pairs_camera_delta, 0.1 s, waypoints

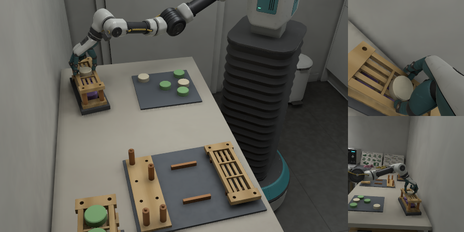R -371 -198 1525, -1 79 61, -92 22 -31, 58, tips 15 16 124, 24 96 127, 7 82 126, -10 43 56, -22 41 51. Base. Camera 912, 1 -79 -61

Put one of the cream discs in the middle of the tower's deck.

position x=+10 y=-16 z=-12 rotation rx=+0.5 ry=-0.2 rz=+0.0 grip=+20 thumb thumb_x=+0 thumb_y=-14 thumb_z=+0 index index_x=+0 index_y=+8 index_z=-2 middle middle_x=+0 middle_y=+9 middle_z=+0 ring ring_x=+0 ring_y=-1 ring_z=+4 little little_x=+0 little_y=+0 little_z=+3 | base forward=+0 left=+0 turn_left=+0.0
